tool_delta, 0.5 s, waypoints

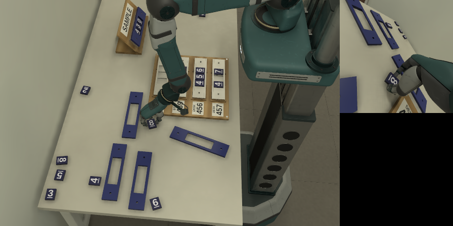R -71 1194 803, -3 100 8, -95 -1 -30, 16, tips 16 24 124, 15 66 125, 7 44 68. Base. Camera 1989, 0 81 58, 100 0 0

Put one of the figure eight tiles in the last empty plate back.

R503498503477445436485t500507499i501493498m500501496 B500500500
